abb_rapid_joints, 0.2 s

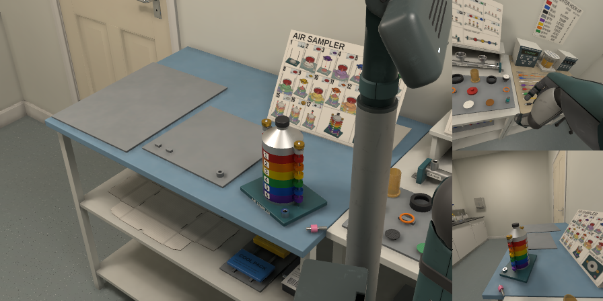R joints -53 -5 136 8 31, 301 368 253, -17 30 -94, 88 48 0, 22, tips 15 21 124, 16 73 126, 6 43 74. Torso joints 670. Base. Camera -30 -555 1085, -26 79 -56, 96 28 -6
MoveAbsJ [-52.9,-5.2,135.6,8.4,31.3], vmax, fine, tool0;
g_MoveTo 21.9;
Set_thumb [15.0,21.1,124.2];
Set_index [15.6,72.5,125.7];
Set_middle [6.3,43.5,74.4];
Set_torso [670.0];
Set_base [0.0,0.0,0.0];

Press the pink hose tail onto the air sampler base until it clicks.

MoveAbsJ [-53.0,-5.1,135.5,8.4,31.3], vmax, fine, tool0;
Set_thumb [14.6,20.8,124.3];
Set_index [16.2,72.7,125.9];
Set_middle [6.3,43.5,74.5];
Set_base [58.5,3.3,7.1];
